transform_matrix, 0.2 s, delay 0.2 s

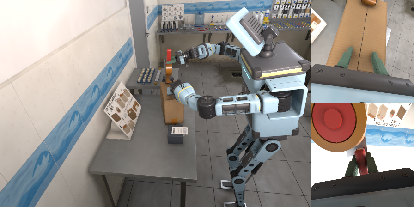R 602 -325 445, 96 15 -24, -22 94 -27, 22. L 547 -153 258, 16 -69 -70, -97 -23 0, 50. Base. Camera 448 1122 1044, 16 -81 -56, -99 -14 -7
right matrix: -0.183 -0.219 0.958 0.602 -0.316 0.936 0.154 -0.325 -0.931 -0.274 -0.241 0.445; gripper: 0.022
left matrix: 0.162 -0.974 0.158 0.547 -0.686 -0.226 -0.692 -0.153 0.710 0.004 -0.704 0.258; gripper: 0.050
base: 0.000 0.000 0.000

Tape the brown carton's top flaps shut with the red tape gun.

right matrix: -0.165 -0.210 0.964 0.591 -0.392 0.911 0.131 -0.267 -0.905 -0.356 -0.233 0.438; gripper: 0.000
left matrix: 0.165 -0.974 0.156 0.550 -0.697 -0.227 -0.680 -0.150 0.697 0.003 -0.717 0.249; gripper: 0.051
